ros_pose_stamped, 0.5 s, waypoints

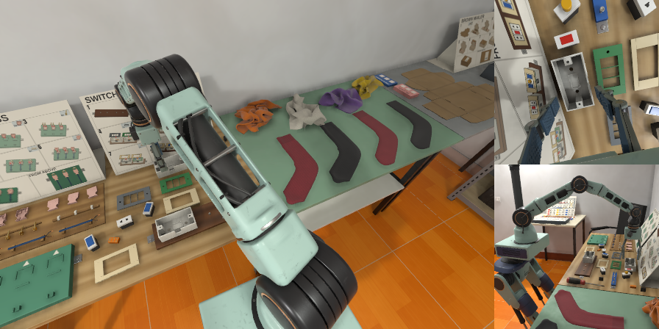R 637 194 64, 0 0 -100, -100 -7 0, 77. Base. Camera -8 106 688, 60 -25 -76, -38 -93 0
pose: {position: {x: 0.6373, y: 0.1945, z: 0.0643}, orientation: {x: -0.730, y: 0.684, z: -0.001, w: 0.000}}
gripper: {position: 0.0767}
base: {forward: 0.0000, left: 0.0000, turn_left: 0.000}

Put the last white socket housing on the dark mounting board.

pose: {position: {x: 0.6367, y: 0.1928, z: 0.0450}, orientation: {x: -0.727, y: 0.687, z: 0.000, w: 0.000}}
